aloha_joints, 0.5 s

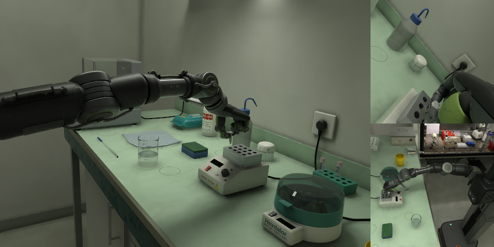R joints 104 9 56 27 -69 -45 14, 750 -112 136, 15 -6 -99, 99 7 15, 2, tips 18 37 97, 22 59 96, 7 50 64, -12 47 58, -26 45 54. Torso joints 778. Camera 148 -805 414, 51 82 -26, 86 -52 5
[1.815, 0.155, 0.975, 0.464, -1.209, -0.786, 0.243, 0.02, 0.018, 0.037, 0.097, 0.022, 0.059, 0.096, 0.007, 0.050, 0.064, -0.012, 0.047, 0.058, -0.026, 0.045, 0.054, 0.778]

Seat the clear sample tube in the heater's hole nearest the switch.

[1.795, 0.166, 0.955, 0.491, -1.215, -0.747, 0.266, 0.00, 0.019, 0.039, 0.096, 0.022, 0.057, 0.095, 0.007, 0.050, 0.064, -0.012, 0.047, 0.057, -0.026, 0.045, 0.054, 0.778]
